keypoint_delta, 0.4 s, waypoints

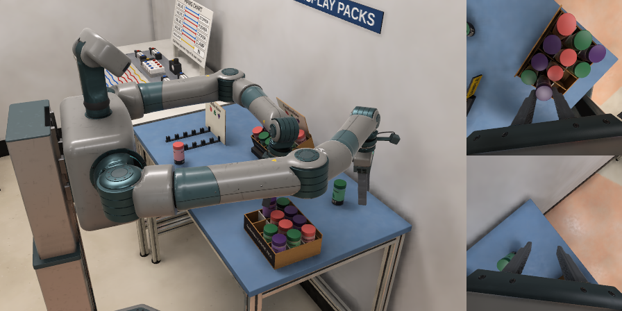R 407 881 1192, 12 99 -4, -34 0 -94, 66. L 111 907 1204, -13 99 5, -34 0 -94, 41. Base. Camera 1025, 0 53 85, 100 0 0

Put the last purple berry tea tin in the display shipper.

R500500500 L500530500503500509496500490 B500500500
